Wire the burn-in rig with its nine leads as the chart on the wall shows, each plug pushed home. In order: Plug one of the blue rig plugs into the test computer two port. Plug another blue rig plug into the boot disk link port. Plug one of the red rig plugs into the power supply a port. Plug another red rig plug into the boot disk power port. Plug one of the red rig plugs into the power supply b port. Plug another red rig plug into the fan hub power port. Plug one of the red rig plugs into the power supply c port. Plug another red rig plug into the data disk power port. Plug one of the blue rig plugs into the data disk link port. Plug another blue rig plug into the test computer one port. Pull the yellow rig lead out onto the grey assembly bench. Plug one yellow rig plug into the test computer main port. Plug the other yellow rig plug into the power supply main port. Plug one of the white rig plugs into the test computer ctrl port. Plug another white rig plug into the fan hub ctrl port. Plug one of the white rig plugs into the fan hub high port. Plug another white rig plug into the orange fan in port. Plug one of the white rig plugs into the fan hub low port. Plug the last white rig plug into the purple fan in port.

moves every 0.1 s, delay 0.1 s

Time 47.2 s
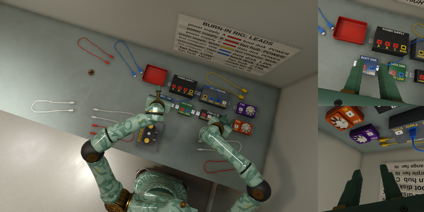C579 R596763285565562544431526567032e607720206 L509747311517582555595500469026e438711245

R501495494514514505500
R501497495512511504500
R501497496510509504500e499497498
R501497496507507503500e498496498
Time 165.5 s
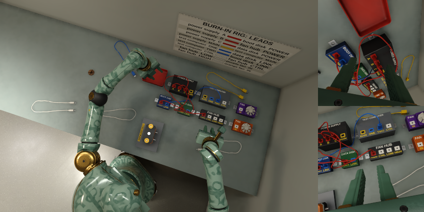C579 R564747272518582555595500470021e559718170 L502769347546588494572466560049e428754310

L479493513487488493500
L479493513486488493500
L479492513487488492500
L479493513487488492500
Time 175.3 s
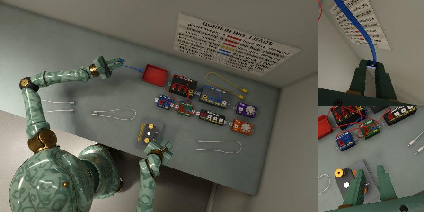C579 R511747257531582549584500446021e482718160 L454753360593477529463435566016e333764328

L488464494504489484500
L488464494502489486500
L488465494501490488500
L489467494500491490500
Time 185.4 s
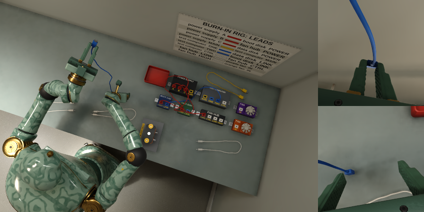C579 R447792325503591541600500493090e480732239 L442681346549463579416457533016e366753318

R481499472
R476498466
R474499463
R474499464
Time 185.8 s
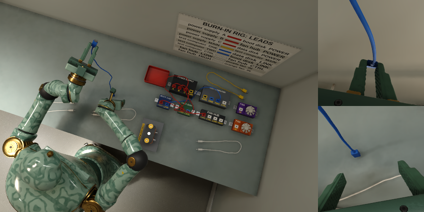C579 R439791313503591541600500493090e482728235 L442681346549463579416457533016e366753318

R478499469
R483499476499500501500
R491500487
R497500495
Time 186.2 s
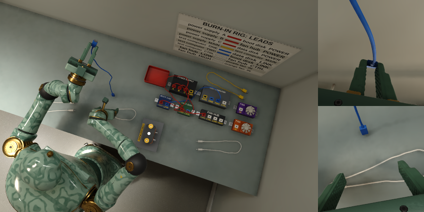C579 R431791301503591541600500493090e481722231 L442681346549463579416457533016e366753318

hold
hold
R500507507500500499460
R500515516499501499460
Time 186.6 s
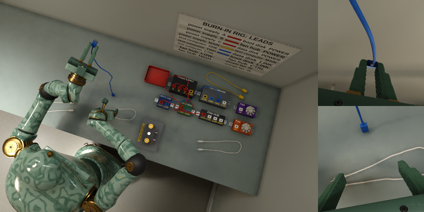C579 R431792302503591540600500493090e481722232 L442681346549463579416457533016e366753318

R501523527499501499460
R502526534499501498500e484520526
R503524536499501498500e483520524
R503518533
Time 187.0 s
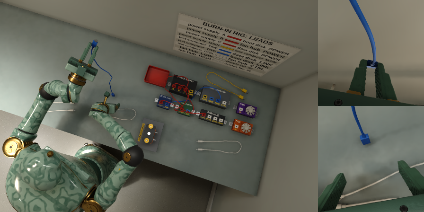C579 R432802313505592538600498491079e477728239 L442681346549463579416457533016e366753318

R503512527501501500479
R502507522
R501504515
R501502510
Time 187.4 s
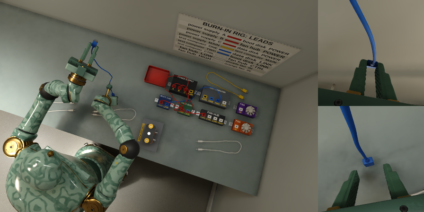C579 R433806324506592538600498490043e472735246 L442681346549463579416457533016e366753318

R500501505
hold
hold
hold
R500500501
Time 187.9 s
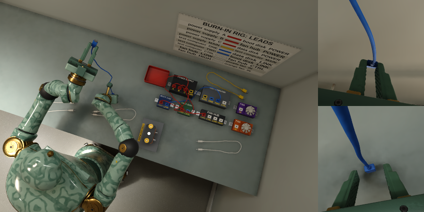C579 R433807326506592538600498490043e471737247 L442681346549463579416457533016e366753318

R500502502501500499460
R499502501501500499460
R499500500500500499469
R499499499500500500500
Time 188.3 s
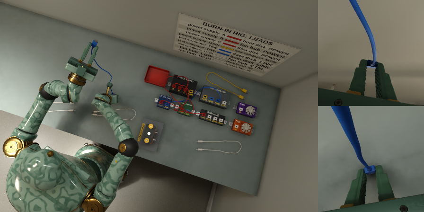C579 R433808327507592539599497490016e470738248 L442681346549463579416457533016e366753318

hold
hold
hold
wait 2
R500488500 L497495497504499500500
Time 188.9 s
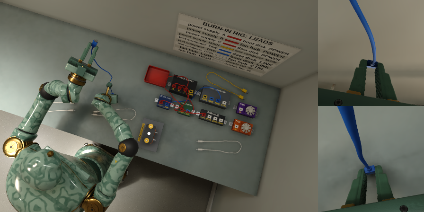C579 R433808326507592539599497490016e470737248 L442681346549463579416457533016e366753318

R501474500 L494490494509498499500
R507460499501502500500 L490485490515498499500
R515454498502504500500 L489482486518499499500
R525454498503507499500 L489483483520500499500
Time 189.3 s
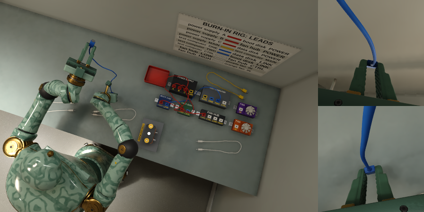C579 R434799326507592540599497489016e471733246 L440677344547454575415454526016e365754319

R534457497504510499500 L491485480520502499500e485506506
R538460497504511499500 L492487478520503500500
R539461497504511499500 L493489476520503501500
R540463497504511499500 L495493476519504502500
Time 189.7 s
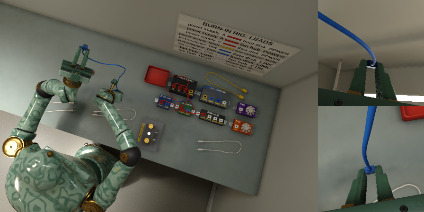C579 R447781326513589543597497477016e475724238 L436671336548435559415449514016e359756321

R540462497505511499500 L497494476519505503500
R540461497505511498500 L498497475519505503500
R539461496505511498500e503485484 L498499474519505504500
R539462496505511499500 L499501476519506505500
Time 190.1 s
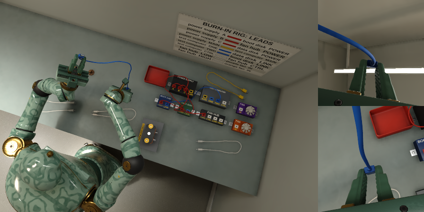C579 R463765325521586546592498462016e479719231 L435669326554424536418444504016e353759323

R539463497505511499500 L500503477518506506500
R533469497504509499500 L501505477518506506500
R524476497503507499500 L502507478518506507500
R513486498 L502509479518506508500
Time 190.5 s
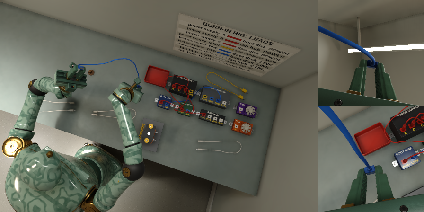C579 R479750324529583548586500449016e479715227 L435671317562422511422437495016e347760325

L503510480517506509500
L504512481517506509500
L504513482516506510500
L504515484516505510500
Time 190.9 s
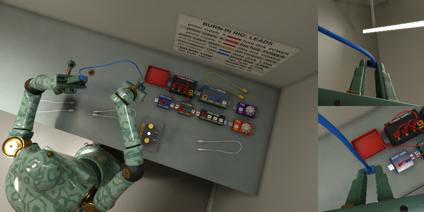C579 R482747323531582548584500446016e479714226 L436675309571431487430431485016e343760325

L504516485516505511500e494496501
L505517487516504512500e498496500
L506518489516504512500e498493500
L505519490516504512500e497490500
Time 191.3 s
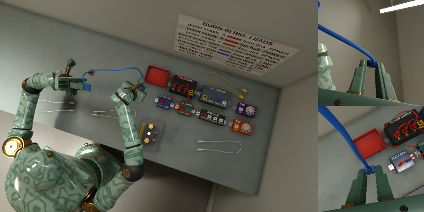C579 R482747323531582548584500446016e479714226 L438682303579447468439425473016e340758326

L505520491515503513500e499490500
L505520493515502513500e501491499
L505521495515502514500
L505522497515502514500
